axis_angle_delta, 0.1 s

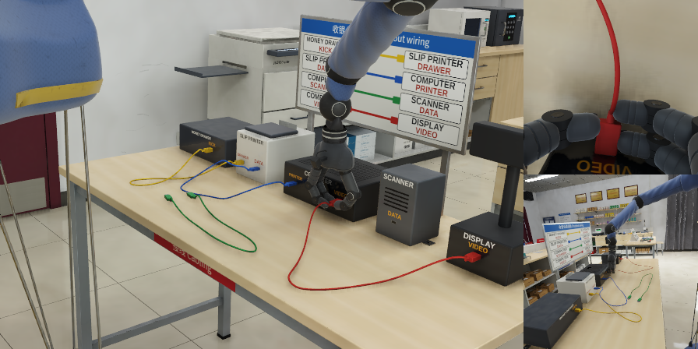R 750 -295 835, 7 0 -100, 4 100 0, 11, tips 0 -20 159, 15 11 161, -15 16 160. Base. Camera -562 -1204 1426, 72 63 -31, 67 -74 4

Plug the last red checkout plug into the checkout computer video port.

position: 0.7 -0.1 0.1; gripper: 0.0; thumb: 0.0 1.2 -0.6; index: 0.0 -1.1 -0.6; middle: 0.0 -0.9 -0.4
base: 0.0 0.0 0.0
